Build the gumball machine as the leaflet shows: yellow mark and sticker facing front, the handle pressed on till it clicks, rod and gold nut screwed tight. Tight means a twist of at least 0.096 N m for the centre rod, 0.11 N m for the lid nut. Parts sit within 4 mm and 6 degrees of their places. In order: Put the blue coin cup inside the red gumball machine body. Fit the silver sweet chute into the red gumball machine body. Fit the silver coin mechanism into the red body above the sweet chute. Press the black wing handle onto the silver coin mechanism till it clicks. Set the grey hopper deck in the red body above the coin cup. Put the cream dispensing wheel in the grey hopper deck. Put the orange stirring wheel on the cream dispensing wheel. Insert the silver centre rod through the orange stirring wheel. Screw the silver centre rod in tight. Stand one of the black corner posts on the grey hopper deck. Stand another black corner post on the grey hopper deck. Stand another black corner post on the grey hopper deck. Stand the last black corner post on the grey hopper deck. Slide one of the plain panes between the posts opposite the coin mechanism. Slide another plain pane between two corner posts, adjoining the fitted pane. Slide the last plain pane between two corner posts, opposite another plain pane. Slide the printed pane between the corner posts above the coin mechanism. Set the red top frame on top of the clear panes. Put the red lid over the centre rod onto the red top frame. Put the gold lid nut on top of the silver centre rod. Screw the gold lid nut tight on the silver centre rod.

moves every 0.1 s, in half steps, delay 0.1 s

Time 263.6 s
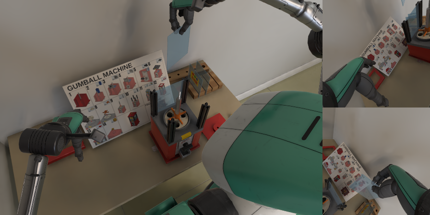C556 R515612399495600504417493555000t515539624i523553625m505552625r490542556l478542551e617597373 L445650326500600501510501400096t515516621i521392623m504390623r487389619l472392600e443632224

R463502396501418501500e482522515
R471502385503420503500e477518514
R477504380504422501500e473516513
R482504382503428500500e466514511
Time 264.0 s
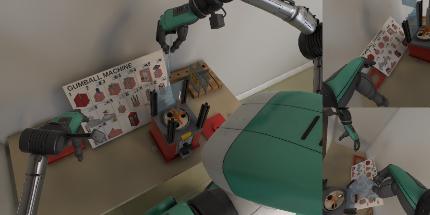C556 R508612377492600504400492499000t514539624i523552625m506552625r490543556l478542551e613600376 L445650326500600501510501400096t515516621i521392623m504390623r487389619l472392600e443633224

R485508394501434501500e463516511
R488514419500450500500e469514508
R492516443500466500500
R497516469499482499500
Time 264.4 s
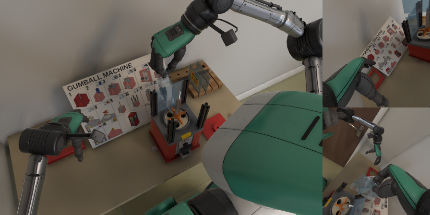C556 R505614358490599504409492459000t514539624i523552625m506552625r490543556l478542551e606603377 L445650326500600501510501400096t515516621i521392623m504390623r487389619l472392600e443633224

R499514487497492500500
R500508497
hold
hold
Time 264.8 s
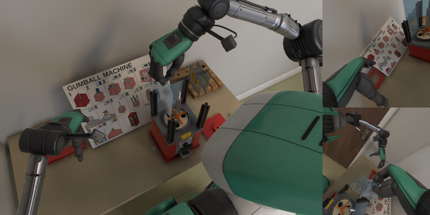C556 R504616355489599502412492453000t514539624i523552625m506552625r490543556l478542551e605604378 L445650326500600501510501400096t515516621i521392623m504390623r487389619l472392600e443633224

hold
R500502500501498501500
R500506500503492503500
R500510500503492503500
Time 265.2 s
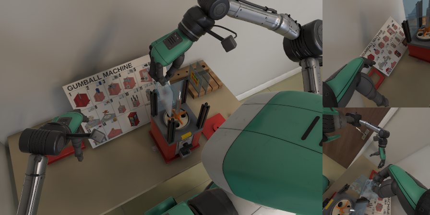C556 R504617355489599503413491452000t514539624i523552625m506552625r490543556l478542551e605605378 L445650326500600501510501400096t515516621i521392623m504390623r487389619l472392600e443633224

R500510500501494501500
R500508500
R501506496
R504506493
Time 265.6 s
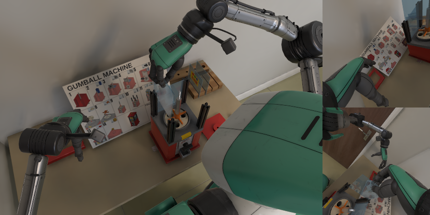C556 R504619355488599503415491449000t514539624i523552625m506552625r490543556l478542551e605606379 L445650326500600501510501400096t515516621i521392623m504390623r487389619l472392600e443633224

R503506494
R501508499
R499508501
R497508503499500499500
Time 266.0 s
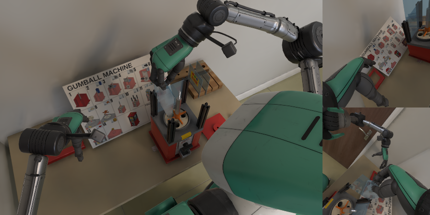C556 R505620354488599503415491449000t514539624i523552625m506552625r490543556l478542551e606607379 L445650326500600501510501400096t515516621i521392623m504390623r487389619l472392600e443633224

hold
hold
hold
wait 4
R500504503499500499500
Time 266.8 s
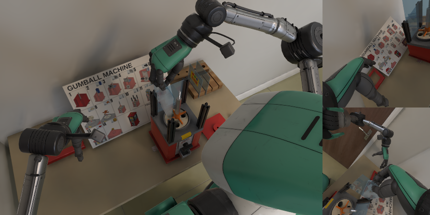C556 R504621354488599503414491449000t514539624i523552625m506552625r490543556l478542551e605607380 L445650326500600501510501400096t515516621i521392623m504390623r487389619l472392600e443633224

R499510504496500499500
R497522506494500497500
R497532508494500497500e507512504
R499542507496500499500
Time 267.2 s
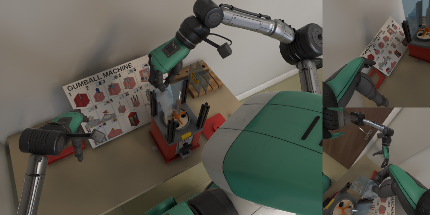C556 R504625355490599500414491449000t514539624i523552625m506552625r490543556l478542551e605609380 L445650326500600501510501400096t515516621i521392623m504390623r487389619l472392600e443633224

R499546504496500499500t499516494i499493497
R497550503
R499550501
R500550500
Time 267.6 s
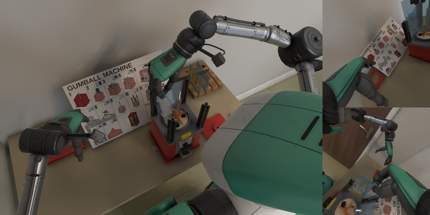C556 R503635356491600497414491449000t514539624i524552625m506552625r490543556l478542551e606613382 L445650326500600501510501400096t515516621i521392623m504390623r487389619l472392600e443633224

R501552499
R500550500e510518504
R500548500e508514503
R499544499e506514503
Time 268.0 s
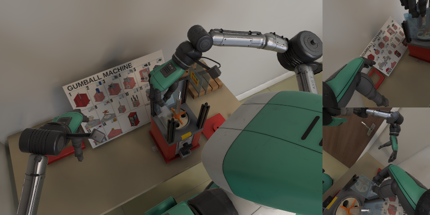C556 R503645356491600497414491450000t514539624i524552625m506552625r490543556l478542551e608618383 L445650326500600501510501400096t515516621i521392623m504390623r487389619l472392600e443633224

R499538499e506512503
R500528500
R500520500
R500510500
